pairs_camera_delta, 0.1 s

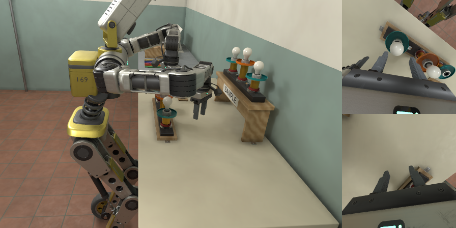R 127 1 1168, -7 90 42, -58 31 -75, 53. L -9 -108 1177, -7 90 43, -42 -42 81, 58. Base. Camera 618, 7 -90 -43

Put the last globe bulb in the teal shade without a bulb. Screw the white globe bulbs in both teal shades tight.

R: position x=-1 y=-2 z=-1 rotation rx=+0.0 ry=-0.5 rz=-0.2 | L: position x=+13 y=-46 z=+28 rotation rx=+1.0 ry=-13.5 rz=-6.5 | base forward=+0 left=+0 turn_left=+0.0
